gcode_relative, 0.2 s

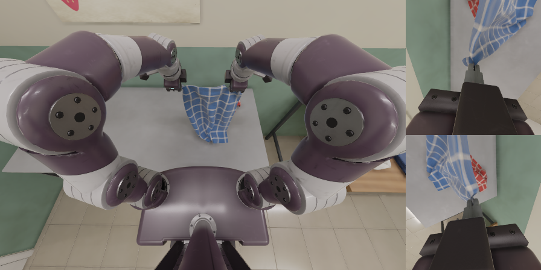R 443 -123 1153, 43 -1 -90, 90 -3 43, 3. L 448 103 1154, 42 -1 -91, -91 2 -42, 2. Base. Head 0 62. Camera 6 0 1560, 47 0 -88, 0 -100 0

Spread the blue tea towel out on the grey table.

T1 G91 G1 X0.0 Y0.0 Z0.0 A0.0 B0.0 C0.0 S0.8
T2 G91 G1 X0.0 Y0.0 Z0.0 A0.0 B0.0 C0.0 S0.0
